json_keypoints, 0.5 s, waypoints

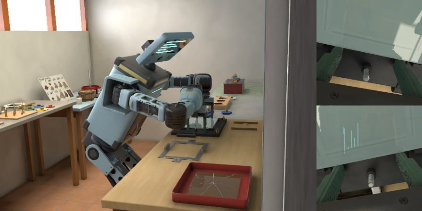R 405 -39 35, 0 13 -99, 100 1 0, 80. L 401 212 35, 1 -12 -99, -100 -1 0, 80. Base. Camera 800 -1881 533, -31 93 -19, 95 31 -4
{"right": {"points": [405.7, -54.6, 153.6, 355.5, -40.0, 34.6, 455.4, -39.0, 34.5]}, "left": {"points": [400.8, 225.6, 154.1, 351.5, 211.0, 34.7, 451.4, 212.2, 35.2]}, "base": [0.0, 0.0, 0.000]}

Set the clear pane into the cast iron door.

{"right": {"points": [404.3, -67.0, 152.2, 353.9, -45.9, 34.3, 453.7, -44.4, 34.1]}, "left": {"points": [398.3, 238.2, 152.6, 349.6, 216.8, 34.0, 449.5, 217.9, 34.9]}, "base": [0.0, -0.2, 0.000]}
